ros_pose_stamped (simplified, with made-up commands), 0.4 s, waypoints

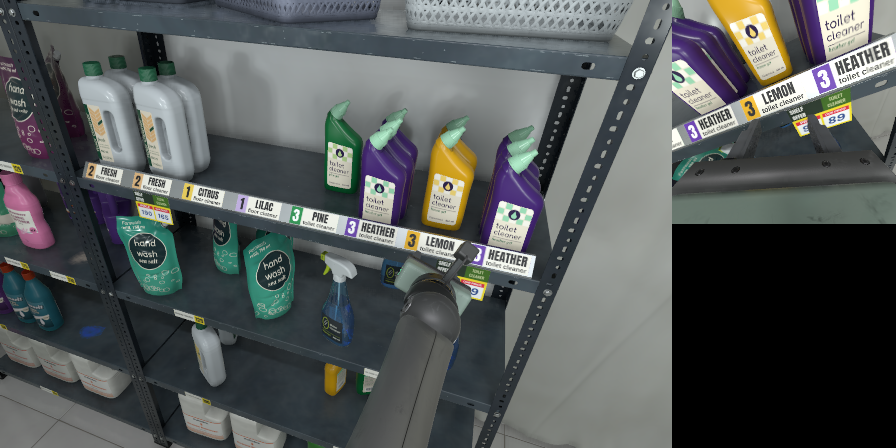R 471 -280 775, 95 5 -32, -5 -95 -31, 62. Base. Camera -145 -289 1240, 80 26 -54, 33 -94 3
pose: {position: {x: 0.4709, y: -0.2799, z: 0.7750}, orientation: {x: -0.805, y: 0.114, z: -0.572, w: 0.114}}
gripper: {position: 0.0617}
base: {forward: 0.0000, left: 0.0000, turn_left: 0.000}

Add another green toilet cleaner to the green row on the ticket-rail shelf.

pose: {position: {x: 0.4556, y: -0.2892, z: 0.6290}, orientation: {x: -0.796, y: 0.036, z: -0.599, w: 0.076}}
base: {forward: 0.0000, left: 0.0002, turn_left: 0.000}
